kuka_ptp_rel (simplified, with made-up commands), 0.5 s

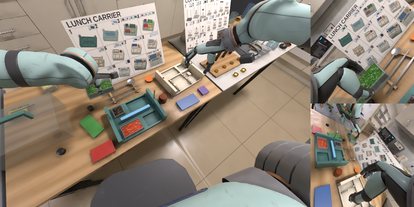R joints 121 106 -106 125 126 -52 1, 451 -281 212, 0 0 -100, 67 74 0, 56, tips 12 5 105, 18 73 106, 3 73 105. L joints 103 52 -87 118 87 -100 135, 520 90 129, 0 0 -100, -98 -20 0, 47, tips 13 -9 105, 17 -68 105, 3 -68 105. Torso joints 169. Base. Camera 182 -24 506, 47 -19 -86, -28 -96 6

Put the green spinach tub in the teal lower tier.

R: PTP_REL {A1 0.03, A2 -0.04, A3 0.02, A4 0.05, A5 -0.08, A6 -0.02, A7 0.15}
R: GRIP(55.4)
L: PTP_REL {A1 5.61, A2 -22.22, A3 -3.94, A4 -9.20, A5 7.05, A6 -7.67, A7 18.74}
L: GRIP(32.2)
